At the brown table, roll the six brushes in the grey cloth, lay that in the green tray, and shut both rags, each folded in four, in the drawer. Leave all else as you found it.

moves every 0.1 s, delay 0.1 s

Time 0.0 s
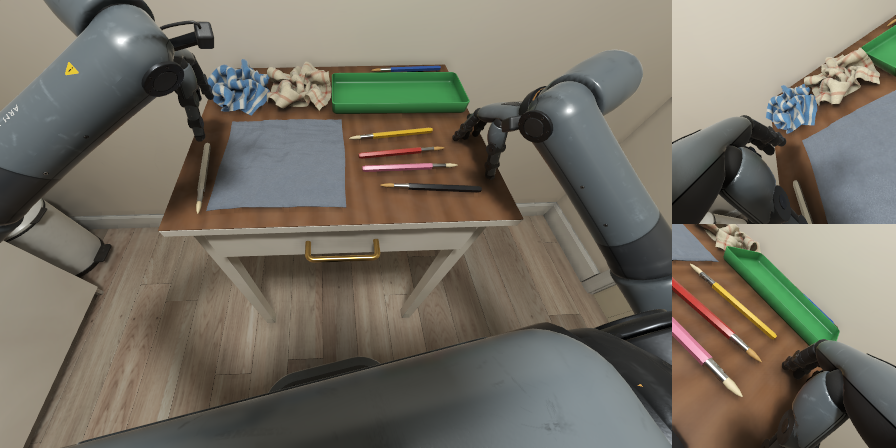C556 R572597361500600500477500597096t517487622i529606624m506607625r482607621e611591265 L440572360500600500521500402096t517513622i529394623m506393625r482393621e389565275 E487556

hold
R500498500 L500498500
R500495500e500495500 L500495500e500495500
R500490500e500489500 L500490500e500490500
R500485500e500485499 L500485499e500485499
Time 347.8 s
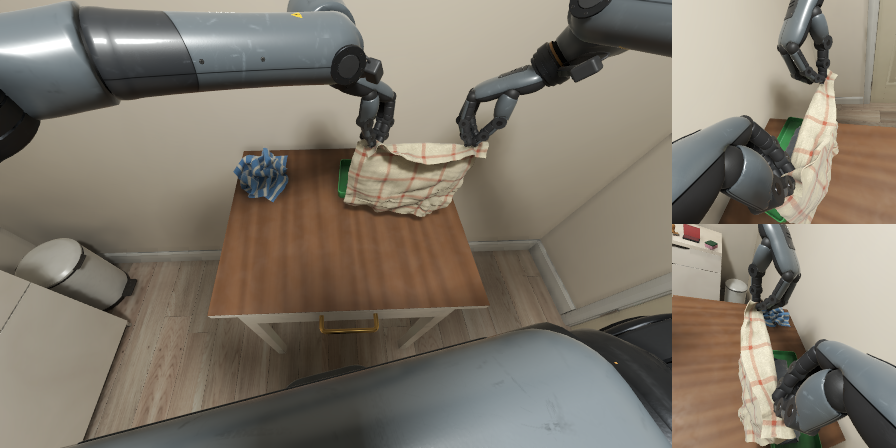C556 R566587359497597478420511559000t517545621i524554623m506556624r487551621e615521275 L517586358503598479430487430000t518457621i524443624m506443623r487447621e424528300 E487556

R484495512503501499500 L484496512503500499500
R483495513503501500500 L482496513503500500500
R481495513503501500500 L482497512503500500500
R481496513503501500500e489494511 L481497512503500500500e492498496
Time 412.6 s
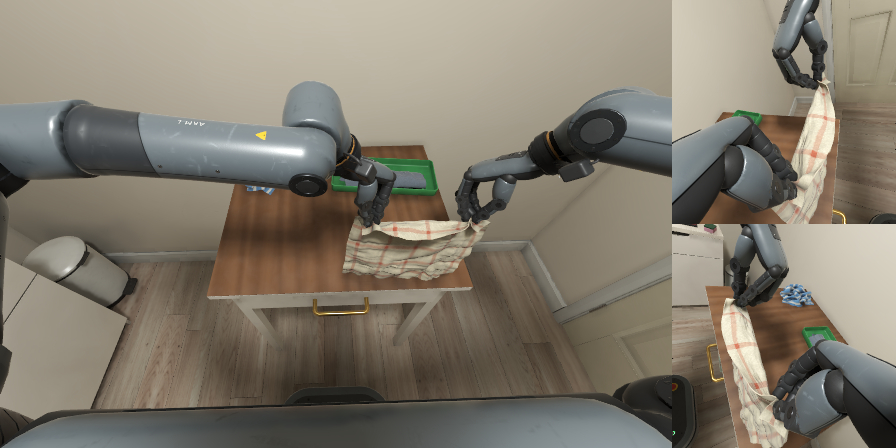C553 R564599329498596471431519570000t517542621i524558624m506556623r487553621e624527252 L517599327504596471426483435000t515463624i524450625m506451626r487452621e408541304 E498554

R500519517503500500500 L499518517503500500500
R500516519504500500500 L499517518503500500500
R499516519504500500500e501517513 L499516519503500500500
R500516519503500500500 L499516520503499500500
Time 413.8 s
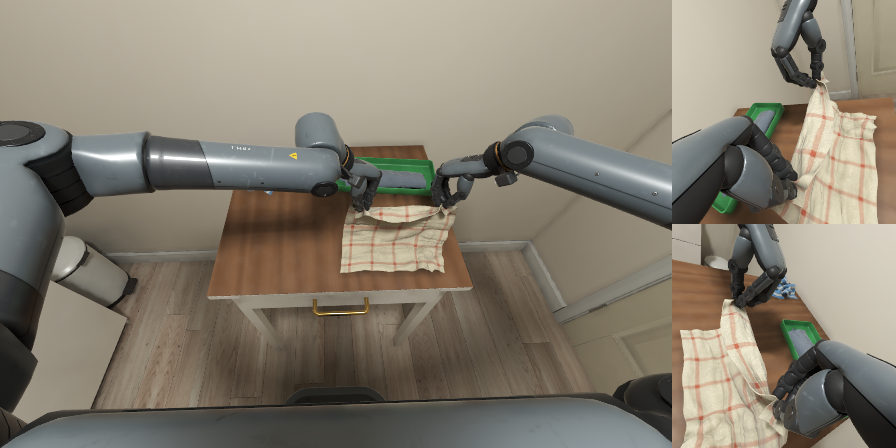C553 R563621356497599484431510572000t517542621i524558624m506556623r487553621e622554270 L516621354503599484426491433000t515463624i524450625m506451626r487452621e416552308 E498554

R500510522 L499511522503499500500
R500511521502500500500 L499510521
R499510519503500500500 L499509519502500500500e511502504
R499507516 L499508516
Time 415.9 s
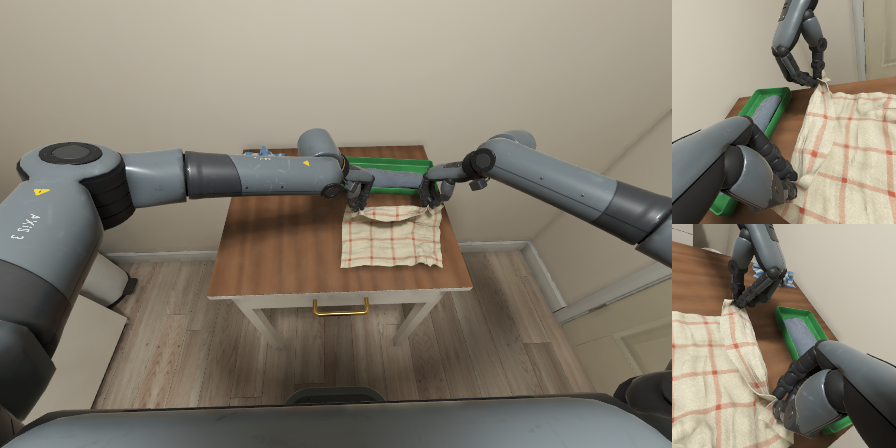C553 R562636366497599484431510572000t517542621i524558624m506555623r487553621e616566279 L515637365504599484426492433000t515463624i524450625m506451626r487452621e423560310 E498554

R499512486496500500500 L499512485495500500500
R500512485495500500500 L499512486496500500500
R500512485495500500500 L499512486496500500500
R499512485496500500500 L499512485496500500500
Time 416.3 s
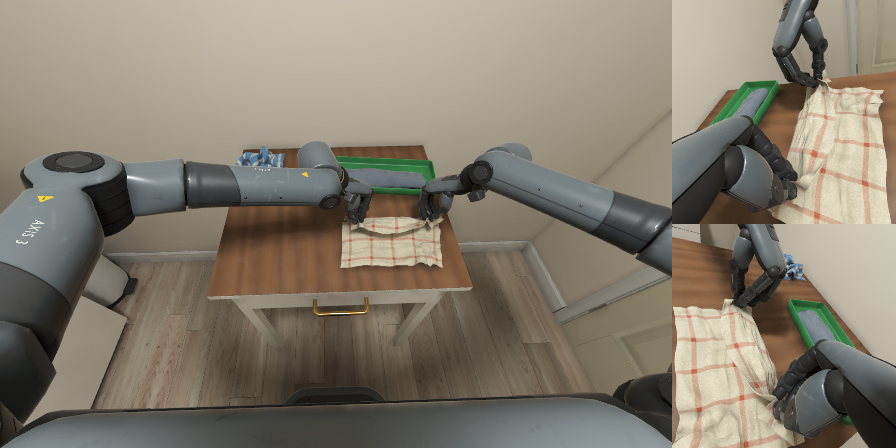C553 R561641361497598478431514571000t517542621i524558624m506555623r487553621e617567277 L515641360504598479426488433000t515463624i524450625m506451626r487452621e422563309 E498554

R499512485 L499511485497500500500e497503498
R499511485498500500500 L499511485e496503498
R499510486e503497496 L499510486499500500500
R500509487499500500500 L499510487498500500500
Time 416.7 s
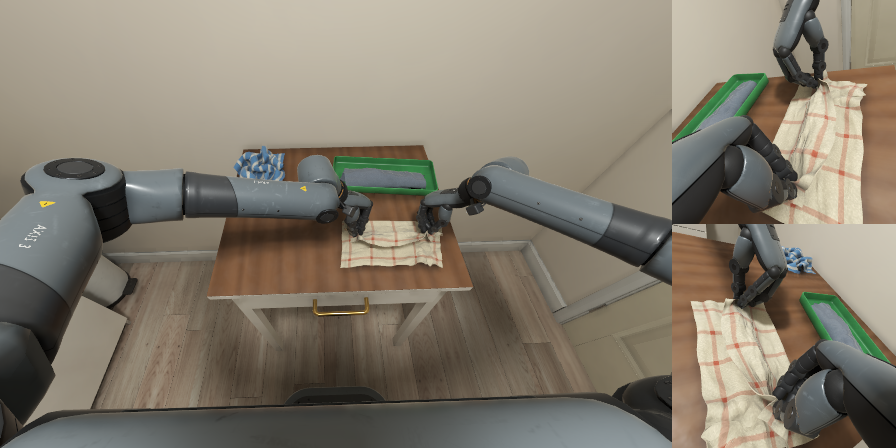C553 R561646354497596474431517570000t517542621i524558624m506555623r487553621e618568275 L514646353504597475427485434000t515463624i524450625m506451626r487452621e420565308 E498554

R499508489499500500500 L499508490
R500507491 L500507491
R500504495 L500504494
R500503496499500500500 L500503496499500500500
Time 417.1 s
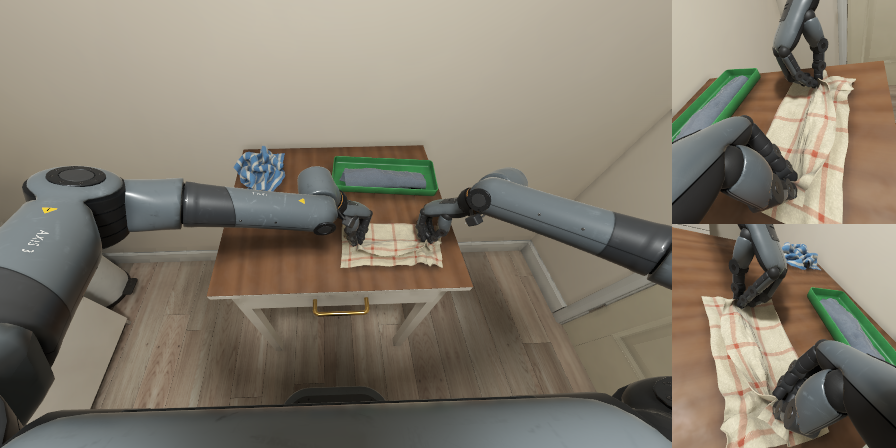C553 R561650349497596473431518570000t517542621i524558624m506555623r487553621e619567273 L514650348504596473427484434000t515463624i524450625m506451626r487452621e419567307 E498554

hold
hold
hold
R500500499501500500500 L499500498501500500500
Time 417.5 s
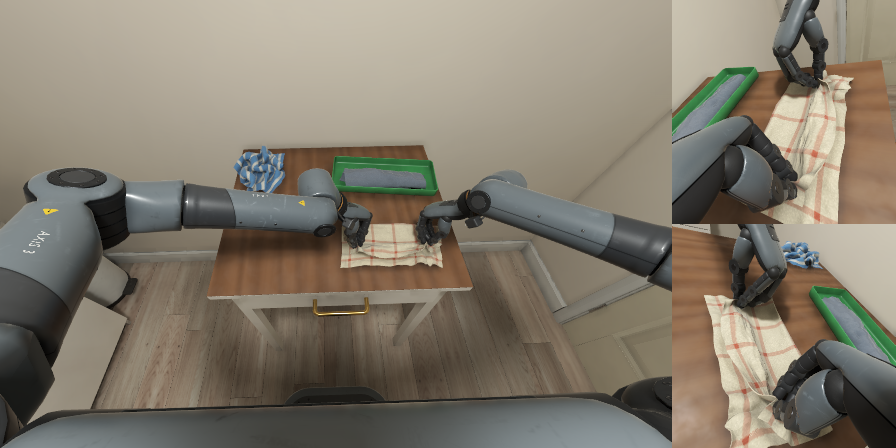C553 R561651348497596472431519570000t517542621i524558624m506555623r487553621e619567273 L514651347504596472427484434000t515463624i524450625m506451626r487452621e419567306 E498554

R499501497 L499501497
R499503495502499499500 L499502495502500500500
R499504495504499499500 L499503494503500500500
R500503495506500500500 L498504494505500500500
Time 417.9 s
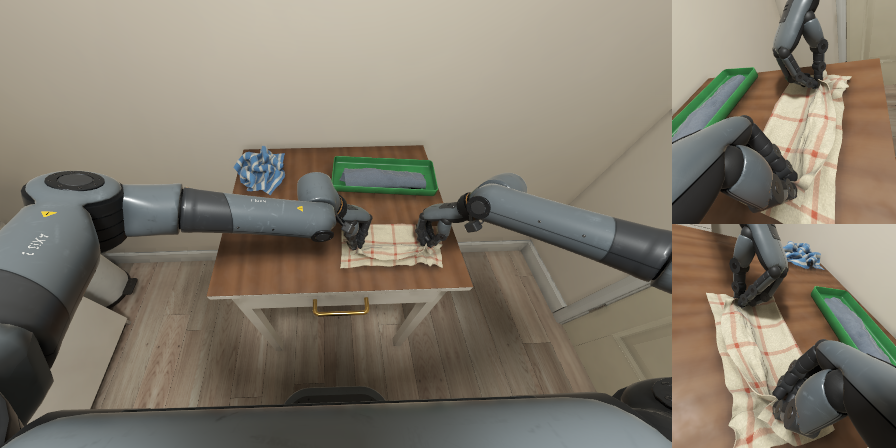C553 R561652347498597474431517570000t517542621i524558624m506555623r487553621e619567272 L514651345504597474426485434000t515463624i524450625m506451626r487452621e418568306 E498554

R500503495508500500500 L499503495508500499500
R500503496510500501500 L500502495510500499500
R500503496511500501500 L499502496510500500500
R500502497511500501500 L499503497510500500500
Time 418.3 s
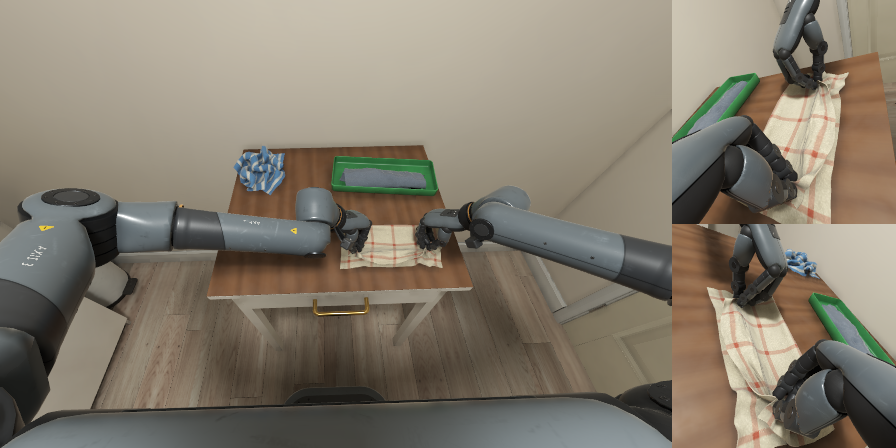C553 R560653345497599487431508572000t517542621i524558624m506555623r487553621e622566267 L514653344505599486426494433000t515463624i524450625m506451626r487452621e414572303 E498554

R500503497510500501500 L499503498511500499500
R500503497509500501500 L500502498509500499500
R500502497507500501500 L500502498507500500500
R501502498505500500500 L500502498505500500500
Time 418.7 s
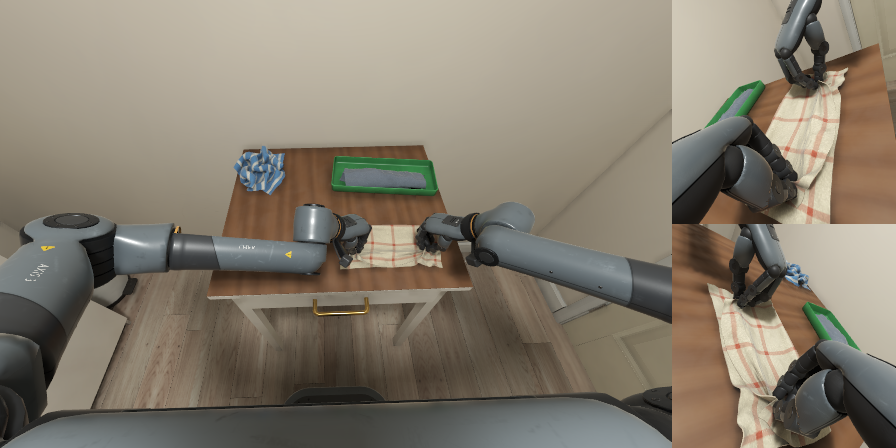C553 R560654345496600501431496572000t517542621i524558624m506555623r487553621e623567261 L514654344505600501426504433000t515463624i524450625m506451626r487452621e412579298 E498554

R500502499503500500500 L500501499503500500500
hold
R500500500 L499500500501500500500
hold
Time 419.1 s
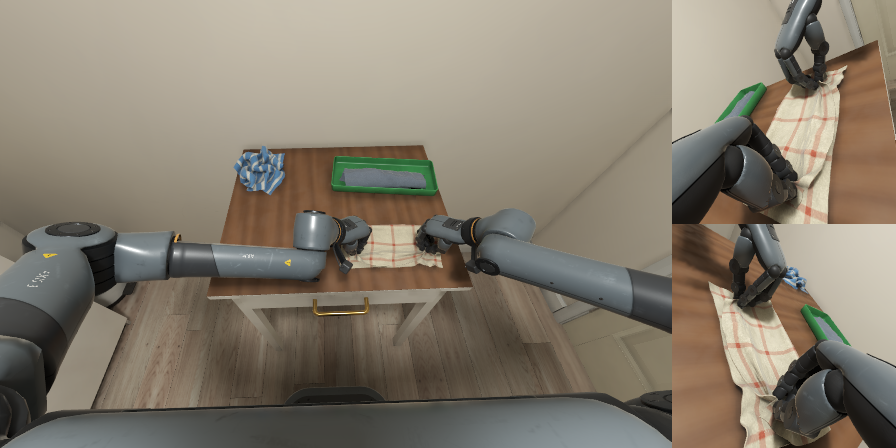C553 R560655344495600505431493572000t517542621i524558624m506555623r487553621e623568259 L514654343505600505426507433000t515463624i524450625m506451626r487452621e411582296 E498554

L500500500
Li499511495
R501500499t501506498i500494498m500499500r500501500 L499500499t503484495i499507497m500503497r500498500
R502501498t500497501i500499500m500503501r499506500 L498501499t502490497i500501499m500500498r500496500
R502501498t500490502i500504500m500506501r499509500 L497501498t501501499i501490501m500491499r499492500
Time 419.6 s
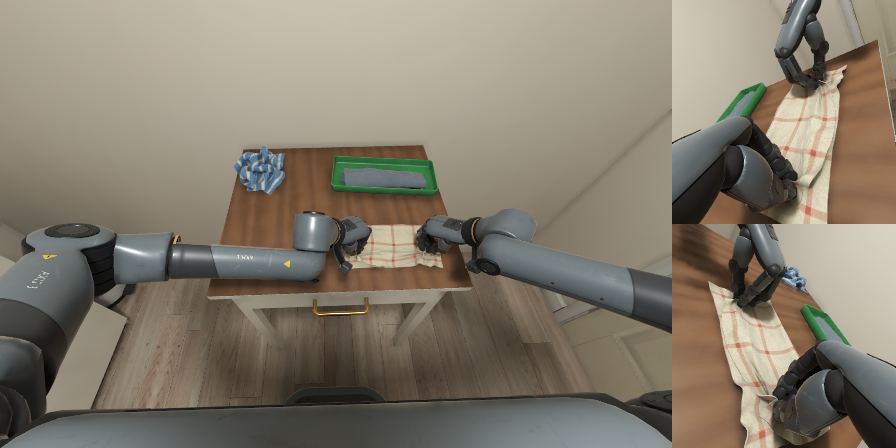C553 R560654344495600505431493572000t517542622i524558624m506556623r487554621e624568259 L513654343505600505426507433000t516463624i524449625m506450625r487451621e411582296 E498554

R502500498i500503500m500505501r499506500 L497500498t501498499i500497499m500497499r500495500e498497500
R502500498t500489502i501507501m500507501r499507500 L498499497t501505500i501493499m500492499r499492500e498497501
R502500497t500496501i500503501m500503501r500503500 L498500498t501503500i500497499m500497500r500496500
R502500497t500494500i501505500m500505500r499506500 L498500498t500508500i501492500m500492500r499492500
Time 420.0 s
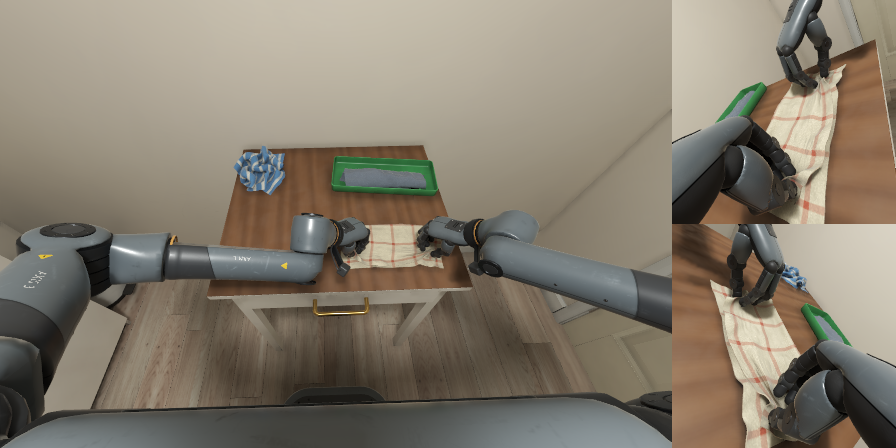C553 R561655343496600505431493572016t517531624i525563625m506563625r486563621e624567258 L512654342505600505426507433005t517464623i524442624m506442624r486443621e410581295 E498554

Rt500499500i500501500m500501500r500501500 L498500498t500503500i500497500m500497500r500496500
R502500498t500494500i501506500m500506500r500505500 L497500498t500508500i501493500m500493500r499492500
R502500497t500498500i500502500m500502500r500501500 L497500498t500503500i500497500m500497500r500497500
R502500497t500493500i501506500m500506500r499506500 L498500498t500508500i501493500m500493500r499493500
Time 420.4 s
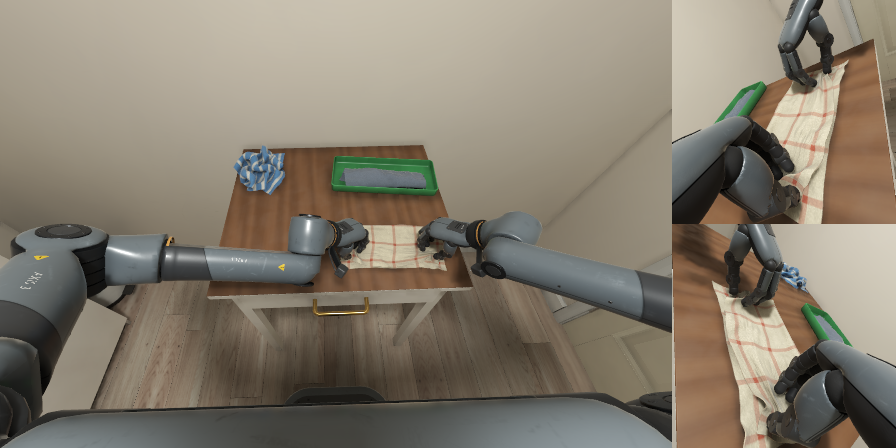C553 R562655342495600505431493572024t517527624i525568625m506568625r486568621e624566258 L511654341505600505426507433018t517471623i525435624m506435624r486435621e409581295 E498554

R502500498t500498500i500501500m500501500r500501500 L499500497t500503500i500497500m500497500r500497500
R502500498t500494500i501506500m500506500r499506500 L498500497t500507500i501494500m500493500r499494500
R502500498t500495500 L498500498
Rt500495500
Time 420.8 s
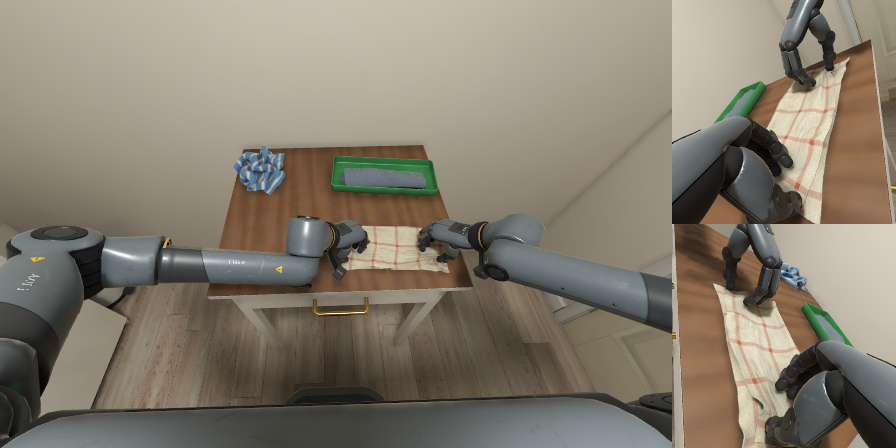C553 R563655341495600505431493572034t517522624i526573625m506573625r485572621e625565257 L510654340505600505426507433031t517477623i526429624m506429624r485429621e408581294 E498554

Rt500496500r500502500 L499500500
Lr500499500
hold
R500499500t499498500 L500499500
R500496500 L500493500
R500492500t499499500 L499487501t500498500i500501500m500502500r500503500
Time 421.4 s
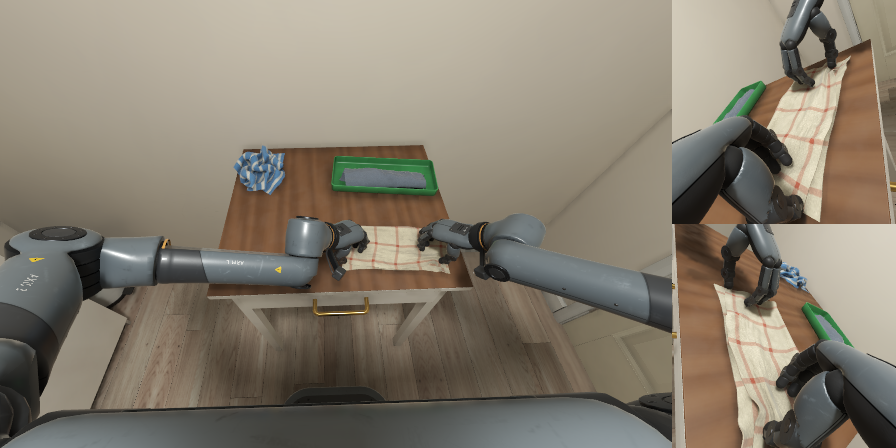C553 R563654341495600505431493572041t517518624i526575625m506575625r485575621e625565257 L510654340505600505426507433035t517479623i526428624m506427624r485427621e407581294 E498554

R499487500t500501500 L496481504500498500500t500496500i500503500m500504500r500505500
R498482500t500504500i500497500m500497500r500497500 L490478508500497500500t500496500m500504500
R496481501t501505500m500498500r501493500 L482481515500496499500t500497500i500503500m500504500r500503500
R493483502t501515498i499492499m500495499r500497500 L476487520501494499500t500498500i500501500m500501500
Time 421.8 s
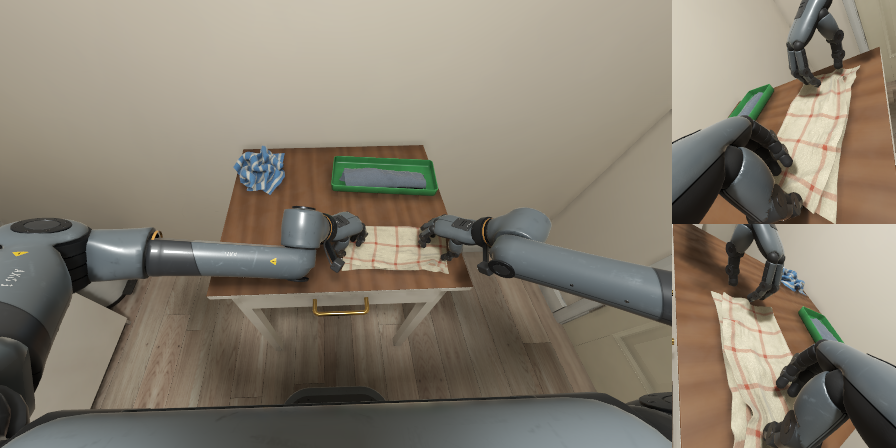C553 R563649341495600505431493572040t516518624i526574625m506574625r485575621e625561256 L508647342505600505428507431029t517476623i526430624m506430624r485431621e404577295 E498554

R488485503t500503500i500498500m500499500 L473489523501493500500t501487497i500506499m500503499e487485496
R485486504t500498500i500501500 L472489524501493500500t500499500i500499500m500500501
R484488504500501499500 L472488524501493499500t501492498i500504499m500503499
R483488504 L472489523500493499500t499506502i500499501m500500501
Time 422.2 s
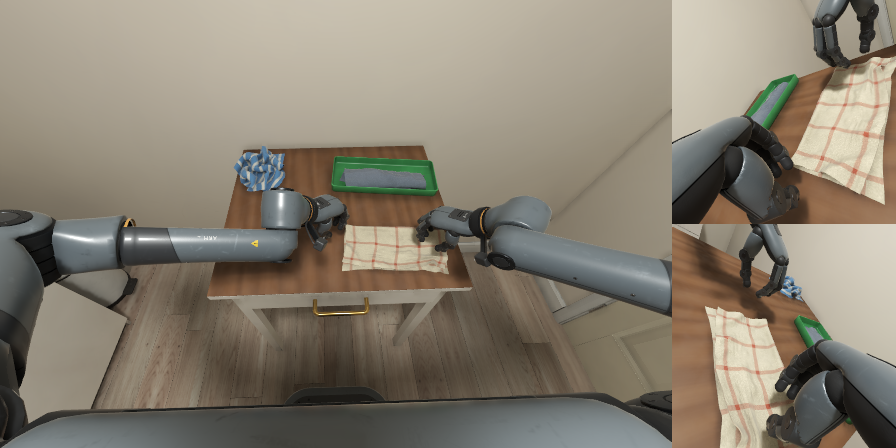C553 R558643342496600505431493572030t517525623i526570625m506572625r485572621e626560257 L497642352506600507435509425018t517468622i525434624m506433624r486432621e399571293 E498554

R482489505 L473489523500494500500t500499500i500501500m500501500
R482490506499500500500 L473490524501494500500t499503502i500499501m500501501r500502500
R481492506 L473492526501493500500t500500501m500501500
R481494505 L474495526501492499500t500494498i500503499m500502499r500502500
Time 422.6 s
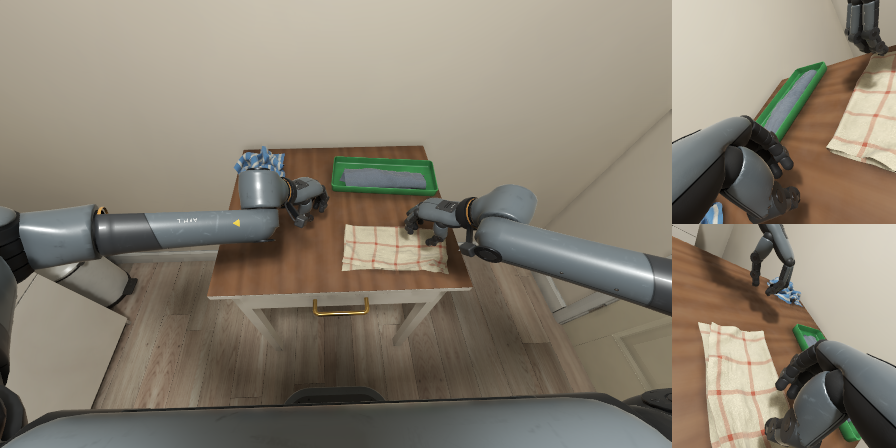C553 R551638345497600504431495572033t517522623i526572625m506572625r485572621e624564260 L485637362506599508443510419020t517470623i525433624m506434625r486433621e395566291 E498554

R480496505500501500500 L474497527502492499500t500499500i500501500m500501500
R480497506 L474500527502492499500t500502500i500501500e499498500
R479497506500501500500 L475501528502492500500t500504501
R479498506 L476501528502492500500
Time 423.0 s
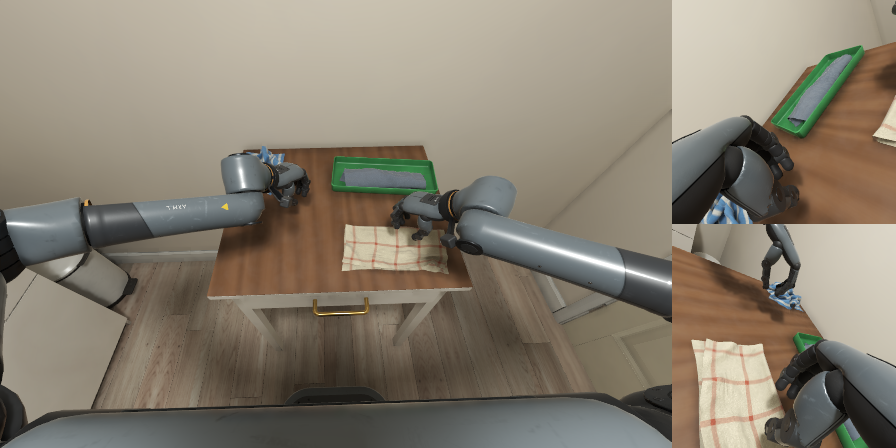C553 R542636347497600504432495573033t517522623i526572625m506572625r485572621e621570265 L473635374506599511453512412017t517469623i525434624m506435625r486435621e394565290 E498554

R480498506 L476501528502492499500
R480498506500501500500 L475501528502492499500
R479498506 L475502527502493499500
R479498506 L476503527502493499500
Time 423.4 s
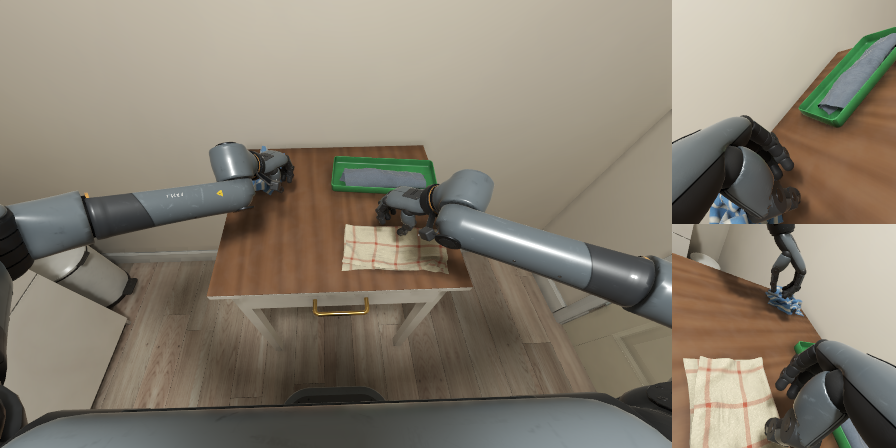C553 R533635350497600504433495574033t517522623i526572625m506572625r485572621e617576270 L463636387506599514464515408019t517471624i525435624m506435625r486435621e395566291 E498554

R479498507500501500500 L478508527502493500500
R480499506 L482513526503494500500
R483499505 L487516522503495499500
R487499504 L492515516502496499500
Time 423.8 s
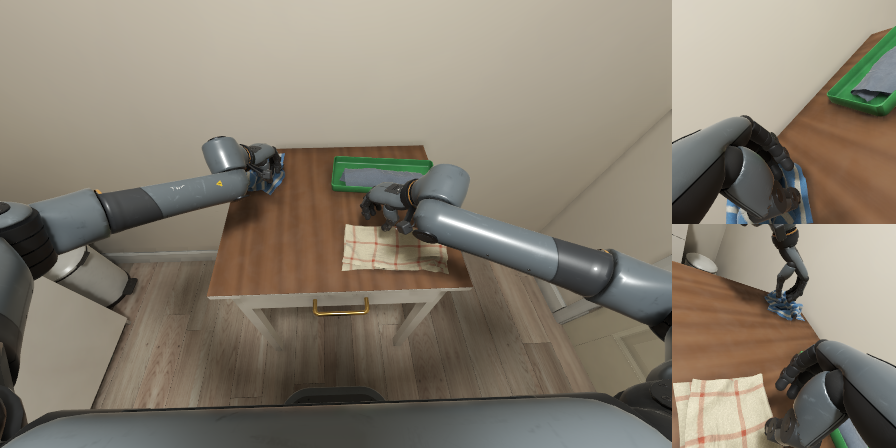C553 R524634353497600504433495575033t517522623i526572625m506572625r485572621e611581276 L453639399505598518474518405019t517471624i525435624m506435625r486435621e399569294 E498554

R491498502 L495511510
R494499501 L497507506501499501500
L499503503501499500500
L499501501501499500500
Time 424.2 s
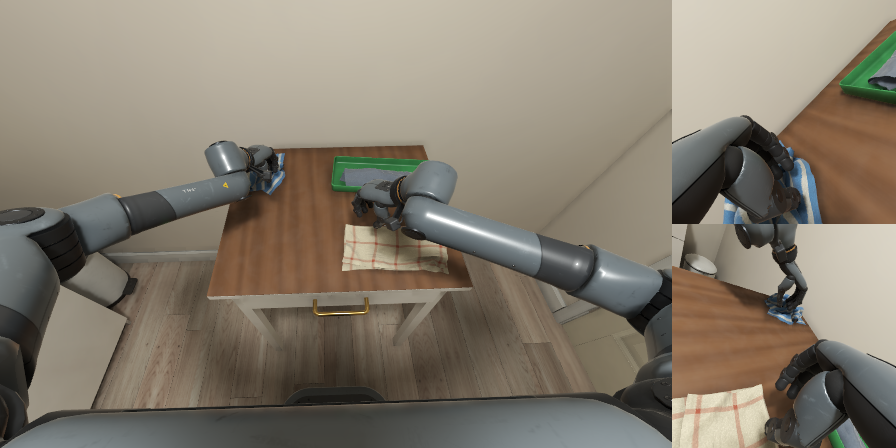C553 R520634354497600504433495574033t517522623i526572625m506572625r485572621e608584279 L451644404505598519477520405019t517471624i525435624m506435625r486435621e404573295 E498554

hold
hold
L501505500
L501511500
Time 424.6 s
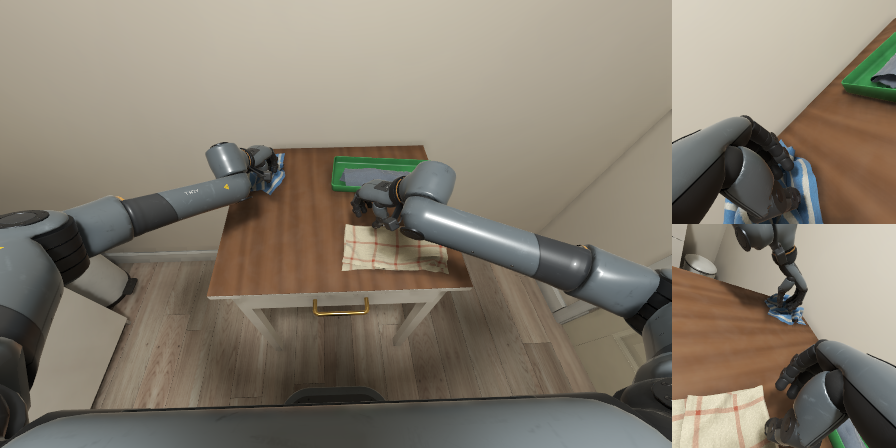C553 R519634354497600504433495574033t517522623i526572625m506572625r485572621e608584279 L450645405505598520478521405019t517471624i525435624m506435625r486435621e404574295 E498554

L500517500e506506501
L500518500500501500500e507507501
L500515500
L500510500
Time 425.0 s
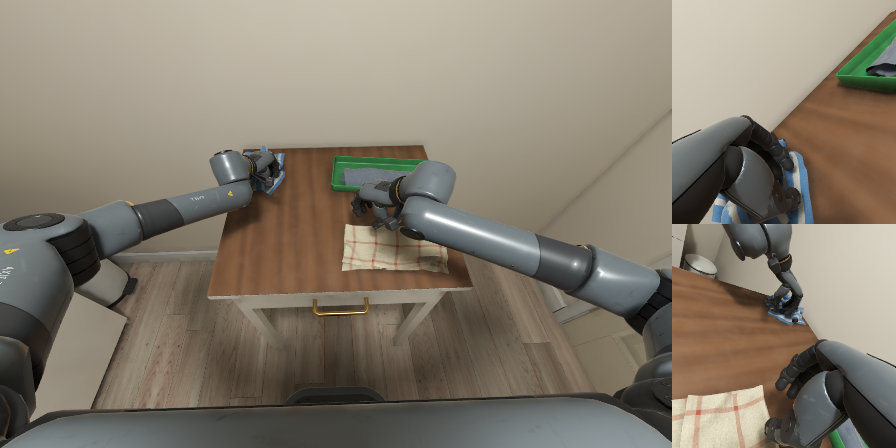C553 R519634354497600504433495574033t517522623i526572625m506572625r485572621e608584279 L450650405505598520478521405019t517471624i525435624m506435625r486435621e406577296 E498554

hold
hold
hold
L499500499
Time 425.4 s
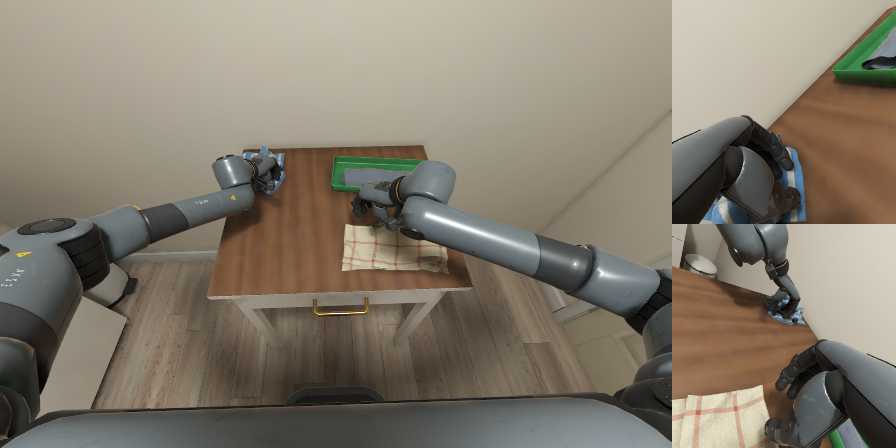C553 R519634354497600504433495574033t517522623i526572625m506572625r485572621e608584279 L451653405505598520477521405019t517471624i525435624m506435625r486435621e408579296 E498554

hold
L500500500
L500501500
hold
L500501500
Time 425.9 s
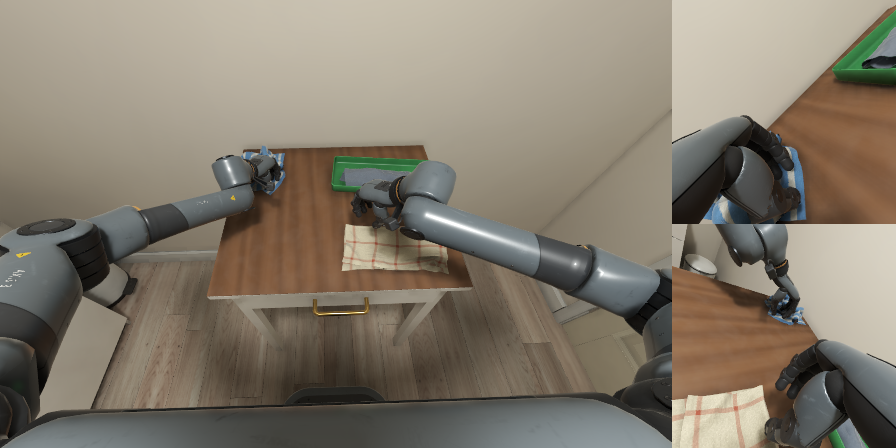C553 R519634354497600504433495574033t517522623i526572625m506572625r485572621e608584279 L451654405505598520477521405019t517471624i525435624m506435625r486435621e408579295 E498554

L500501500
L500502500
hold
L500502500t500501500
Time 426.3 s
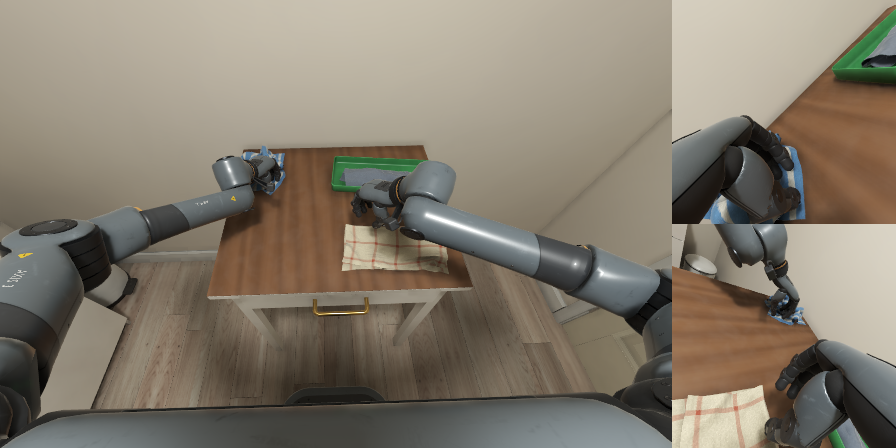C553 R519634354497600504433495574033t517522623i526572625m506572625r485572621e608584279 L451654405505598520477521405019t517471624i525435624m506435625r486435621e408580296 E498554

L500502500
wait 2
L502502499
L504502497
L509502493t500502501
L513501490
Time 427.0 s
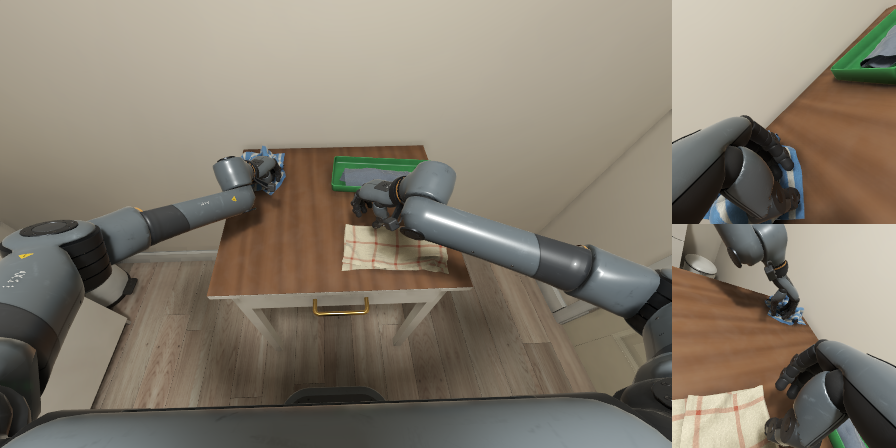C553 R519634354497600504433495574033t517522623i526572625m506572625r485572621e608584279 L451654404505598520477521405019t516470623i525435624m506435625r486435621e408580295 E498554

L516501488t501503501
L517502487
L518502486
L519502486t501503500
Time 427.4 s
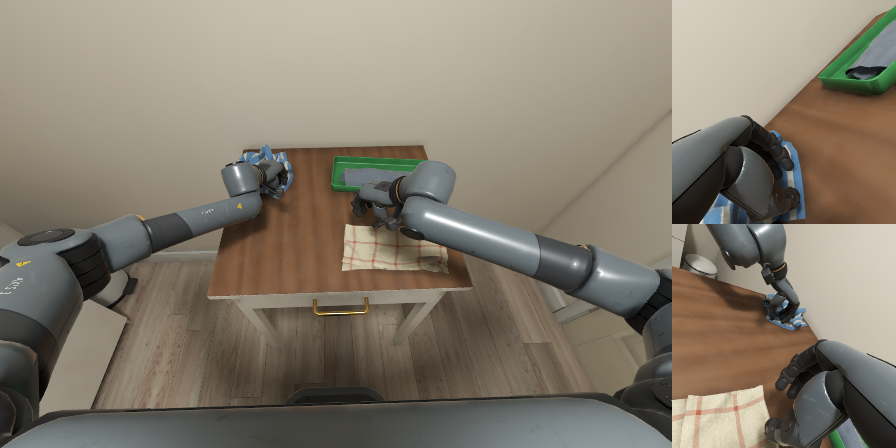C553 R519634354497600504433495574033t517522623i526572625m506572625r485572621e608584279 L458654400505598520477521405019t516471624i525435624m506435625r486435621e407582293 E498554

L519502486
L518502486
L518501486
L519502486t501503501
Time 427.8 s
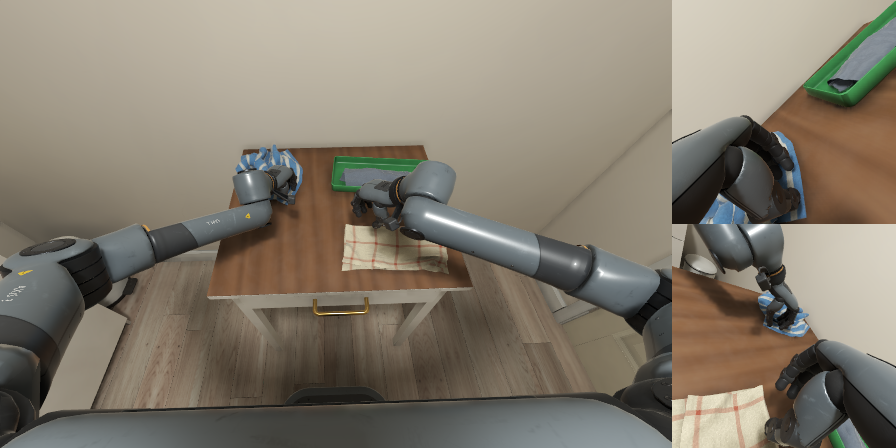C553 R519634354497600504433495574033t517522623i526572625m506572625r485572621e608584279 L464654395505598520477521405020t517471623i525435624m506435625r486435621e407585291 E498554

L519502487
L518502486
L518502486
L519502486
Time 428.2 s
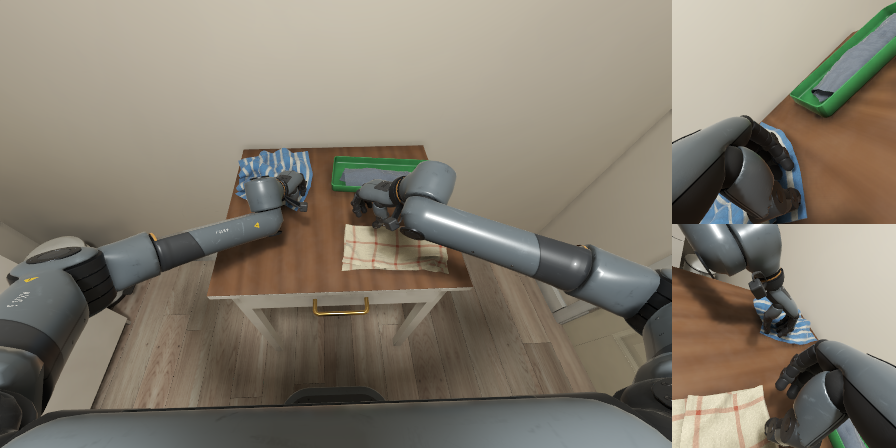C553 R519634354497600504433495574033t517522623i526572625m506572625r485572621e608584279 L473654388505598520477521405020t517471624i525435624m506435625r486435621e407588289 E498554

L517502487
L514502489
L511502492
L508502495
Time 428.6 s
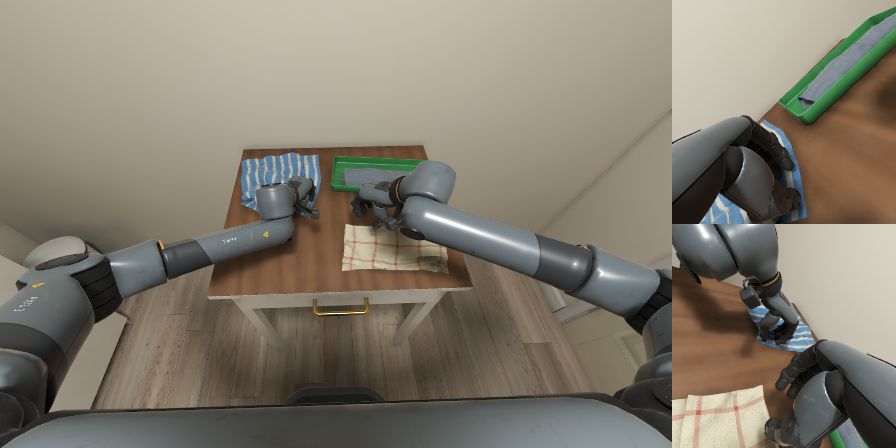C553 R519634354497600504433495574033t517522623i526572625m506572625r485572621e608584279 L480654383505598520477521405020t517472624i525435624m506435625r486435621e409590288 E498554

L504501497
hold
hold
hold
L500497499
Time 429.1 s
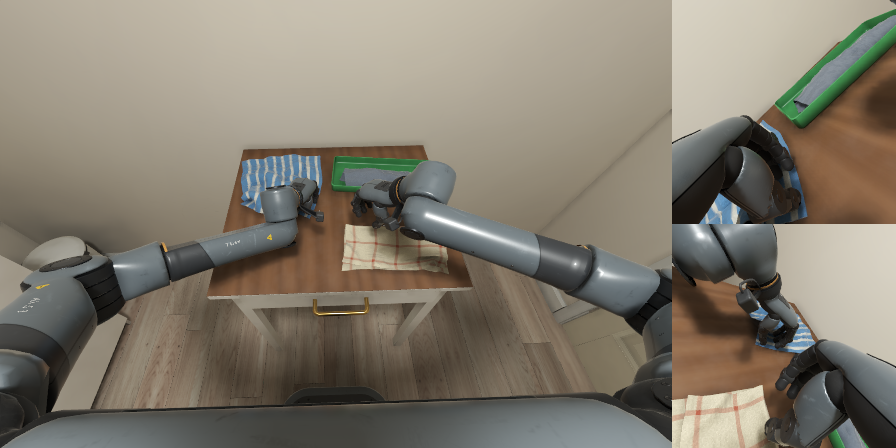C553 R519634354497600504433495574033t517522623i526572625m506572625r485572621e608584279 L482654382505598520477521405020t517472624i525435624m506435625r486435621e409591288 E498554

L499491499
L497483501t499500500
L495479501t499501500i500497501m500497500r500497500
L490481501500503500500t499505500i501494501m500493500r499494500
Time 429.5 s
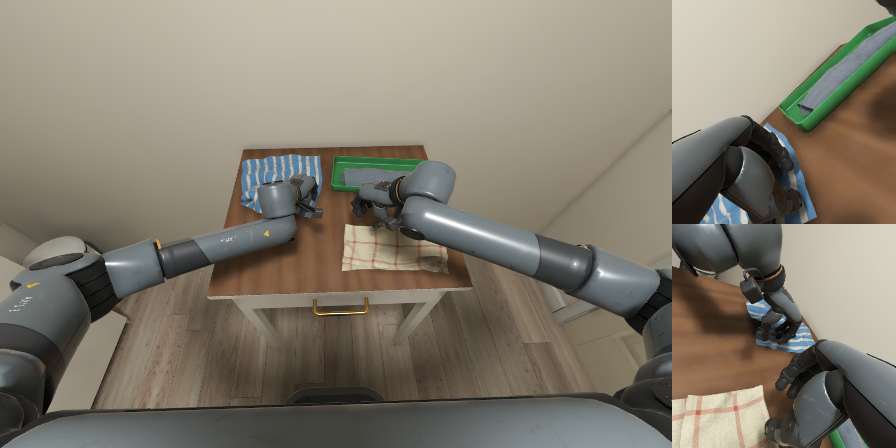C553 R519634354497600504433495574033t517522623i526572625m506572625r485572621e608584279 L481649381505598520477521405022t517474624i525435624m506435625r486435621e407589288 E498554

R499500501 L484487502500506500500m500494500
R494501504500501500500 L479494503499508500500i500497500
R488503507500502500500 L475499504499510500500e483479499
R479506513500503500500 L473500505500511500500
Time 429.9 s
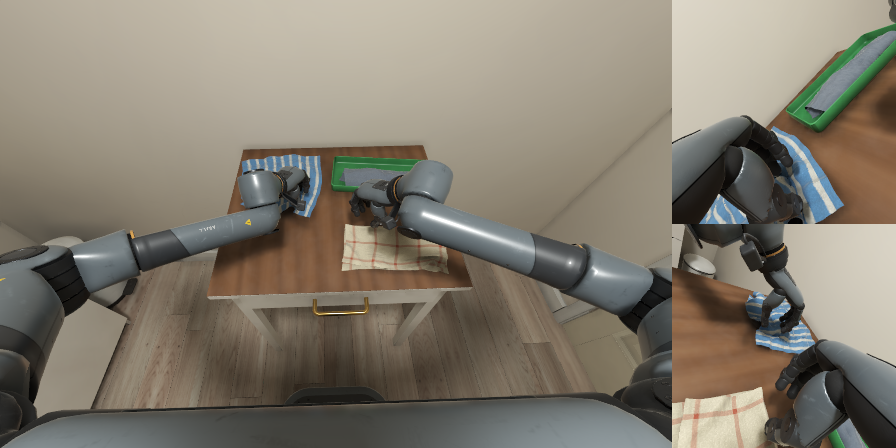C553 R518634355497600504434495575033t517522623i526572625m506572625r485572621e607584280 L474645382507598519468520407033t516478624i526429625m506429625r485429621e401584288 E498554

R472507517500503500500 L472500505500511501500
R468509519500503500500 L473501504499510501500
R468509520500504500500 L474501504499510500500
R468509520500504500500 L475500504499511500500
